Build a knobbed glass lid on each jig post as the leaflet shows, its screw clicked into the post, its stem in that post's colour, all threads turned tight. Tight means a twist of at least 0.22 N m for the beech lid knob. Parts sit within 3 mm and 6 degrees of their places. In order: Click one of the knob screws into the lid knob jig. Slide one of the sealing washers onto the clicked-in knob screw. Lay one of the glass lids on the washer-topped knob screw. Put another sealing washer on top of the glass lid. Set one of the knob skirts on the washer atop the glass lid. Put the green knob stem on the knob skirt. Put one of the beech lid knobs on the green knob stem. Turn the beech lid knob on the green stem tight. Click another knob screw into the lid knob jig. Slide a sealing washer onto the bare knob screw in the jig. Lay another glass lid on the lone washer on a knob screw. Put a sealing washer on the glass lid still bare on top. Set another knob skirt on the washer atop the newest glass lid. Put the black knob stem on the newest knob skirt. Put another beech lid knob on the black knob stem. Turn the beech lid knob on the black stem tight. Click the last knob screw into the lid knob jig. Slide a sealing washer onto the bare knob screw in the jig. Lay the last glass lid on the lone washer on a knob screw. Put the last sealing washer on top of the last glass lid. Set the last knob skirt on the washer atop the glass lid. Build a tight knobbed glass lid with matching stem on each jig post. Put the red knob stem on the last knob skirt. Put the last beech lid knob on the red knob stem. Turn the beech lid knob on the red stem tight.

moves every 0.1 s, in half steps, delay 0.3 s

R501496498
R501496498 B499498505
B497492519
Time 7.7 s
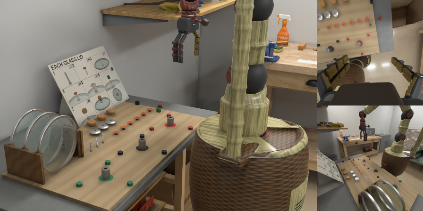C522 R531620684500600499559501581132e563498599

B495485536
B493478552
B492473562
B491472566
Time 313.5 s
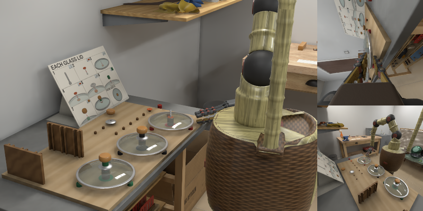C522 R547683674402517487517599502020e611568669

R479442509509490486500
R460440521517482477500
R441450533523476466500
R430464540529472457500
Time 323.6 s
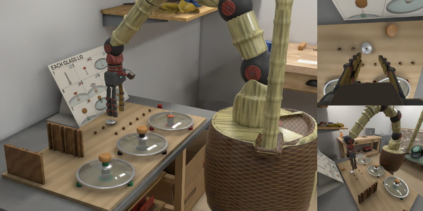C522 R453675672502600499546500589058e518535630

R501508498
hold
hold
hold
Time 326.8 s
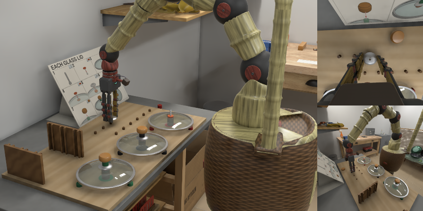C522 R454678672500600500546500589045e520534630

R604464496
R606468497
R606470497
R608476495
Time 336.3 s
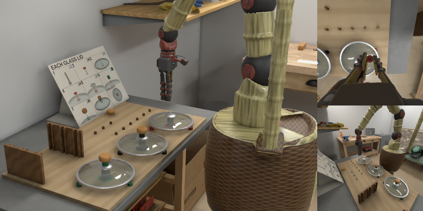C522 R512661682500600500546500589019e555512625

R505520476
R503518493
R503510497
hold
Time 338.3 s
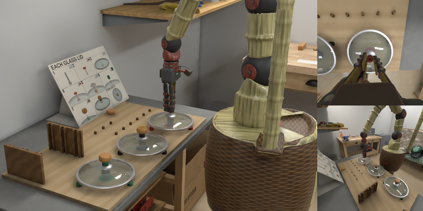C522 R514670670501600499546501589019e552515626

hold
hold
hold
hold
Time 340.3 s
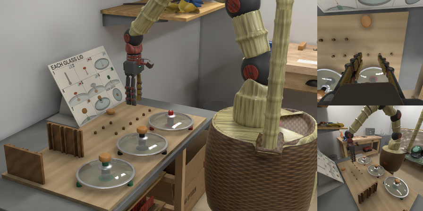C522 R473667688502600498546501589054e532527635

R427520530
R442522525
R457524518
R478522509
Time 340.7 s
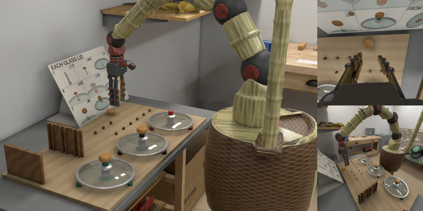C522 R454672696502600498546501589054e521539641

R493516502
R501508498
hold
hold
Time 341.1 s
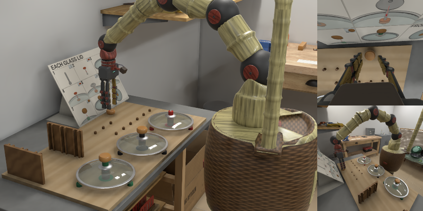C522 R446677700501600498546501589054e514549645

R501496498
R501498498
R501512498
R501528498
R501532496
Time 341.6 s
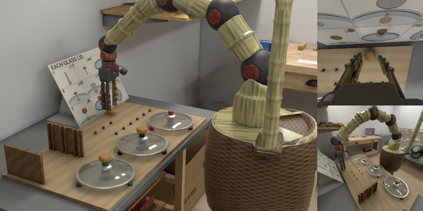C522 R446678700501600499546501589054e514550645

R501524496
R501510498
hold
hold
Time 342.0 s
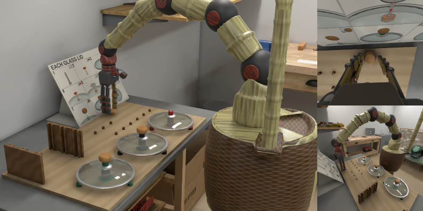C522 R446684700501600499546501589054e512554646

R503496497502500501479
hold
hold
hold
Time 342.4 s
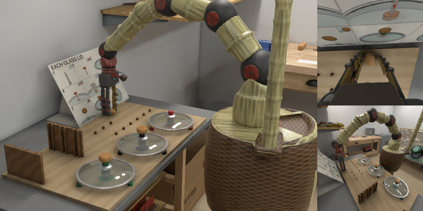C522 R446685700501600499546501589054e512554646

hold
hold
hold
hold
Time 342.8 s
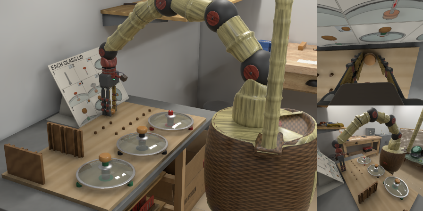C522 R446685700501600499546500589046e512554646

R501496498500500500492
hold
hold
hold
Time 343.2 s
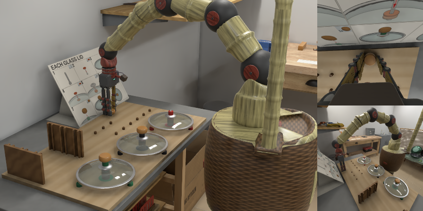C522 R446685700501600499546500589040e512554646

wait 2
R504480495500498500500
R511464493500494500500
R531448486500482500500
R555446473500468500500
R573446465500456500500
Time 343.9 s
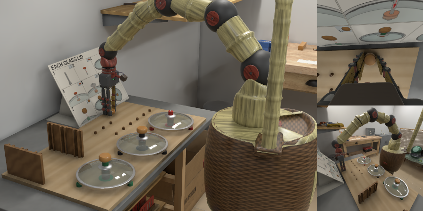C522 R446683700501600499545500589040e513551645

R586452459498448499500
R593458458499442497500
R594462458499440497500
R595466456499440497500
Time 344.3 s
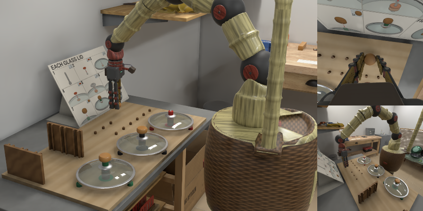C522 R456674696500600500526500597040e520540641

R596468455499440497500
R596472455499440497500
R598474455499438497500
R597478457499438497500
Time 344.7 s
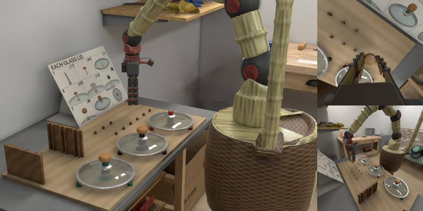C522 R475666687500600500484500599040e533526634

R595482456499440497500
R590490459501444498500
R580498463501450498500
R562508472499462497500
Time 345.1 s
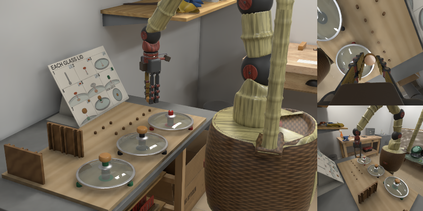C522 R495661678500600500443500582040e546516627

R541516481499474497500
R523524489499486497500
R510520495500494500500
R503510499
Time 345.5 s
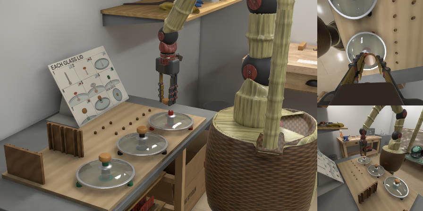C522 R511661671500600500418500557040e555511621

hold
hold
hold
R501502496
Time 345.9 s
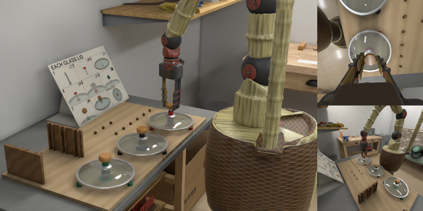C522 R514666670501600500414501551040e555512622

R501506498
R503508499
R503506499
hold
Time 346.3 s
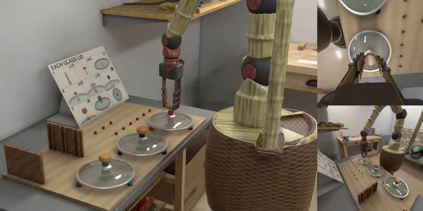C522 R514666670500600500414500551040e555512623

hold
R501500498500546500500
R501500498500590500500
R501500498500610500500
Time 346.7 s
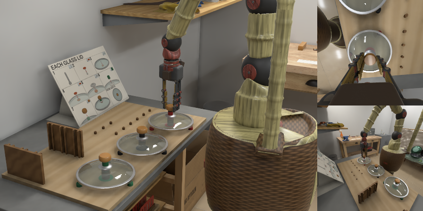C522 R514667670500600500414500551040e554513623

R501500498500612500500
R501500498502612501500
R501500498502612501500
R501500498501612503500
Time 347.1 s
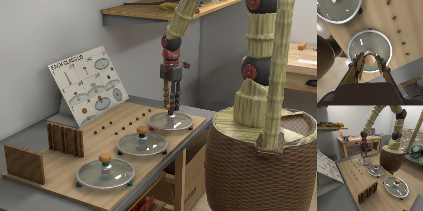C522 R514667670501600500450501587040e554513623

R501500498499612502500
R501500498499612502500
R501500496499612502500
R500500496502612501500
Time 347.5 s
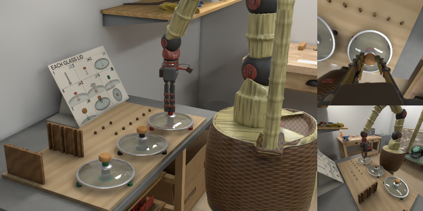C522 R514667670501600500528500596040e554513623

R500500496502612501500
R499500497499612502500
R499500497499612502500
R499500497501612503500
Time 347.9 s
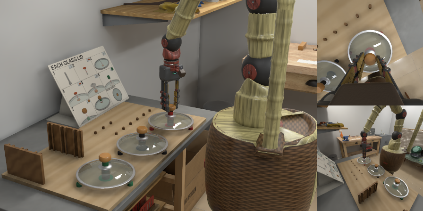C522 R514667670501600500593499537040e554513623

R499500497501612503500
R499500497501612503500
R499500497501612503500
R499500497502612501500
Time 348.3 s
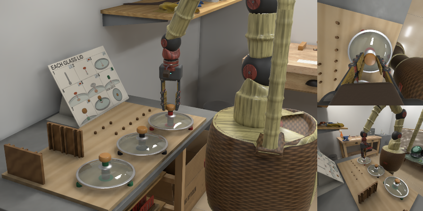C522 R514667670501600500595499468040e554513624

R499500497502612501500
R498500499501612503500
R498498499501612503500
R498498499502612501500
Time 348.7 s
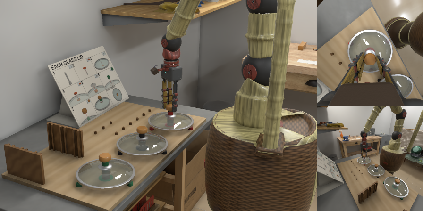C522 R514667670501600500543499410040e554513624

R498498499502604501500
R500496500502568501500
R500492500
hold
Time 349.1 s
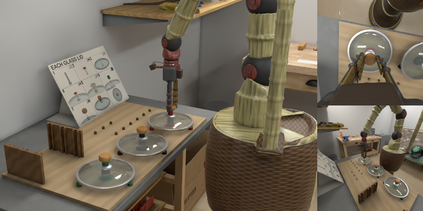C522 R514667670501600499465500406040e554513624

hold
hold
R500492500502500501510
R500492500502500501509
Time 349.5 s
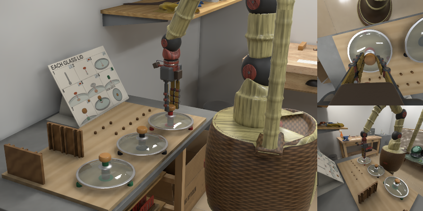C522 R514667670501600499439500421040e554513623

hold
hold
hold
hold
hold
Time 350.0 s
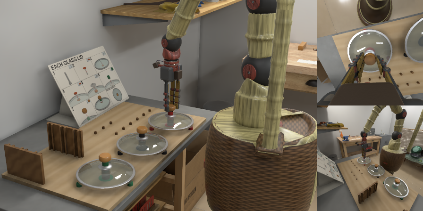C522 R514667670501600500439500421040e554513623

hold
hold
hold
R501496496500458500500
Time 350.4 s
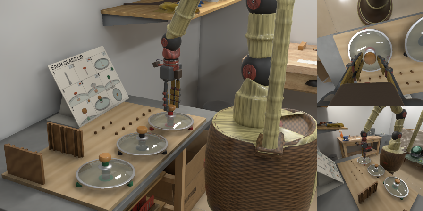C522 R514667670501600500439500421049e554513623

R501496496500414500500
R501496498500394500500
R503498499498392499500
R503498499498392499500
R501498498500392500500
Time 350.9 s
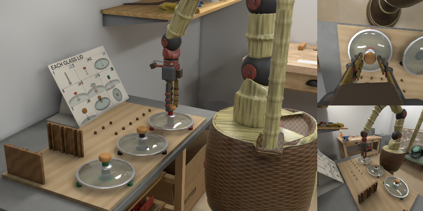C522 R514667670500600500474500403049e554513623

R501496498500394500500
R501496496500394500500
R503496497500392500500
R503496497500392500500
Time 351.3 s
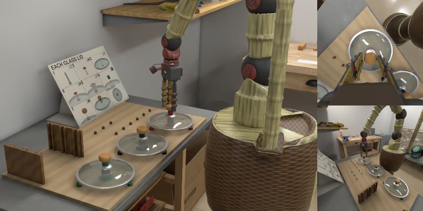C522 R514667670500600500550500413049e554513623

R503496499500392500500
R501498498500394500500
R501498498500394500500
R501498498500392500500
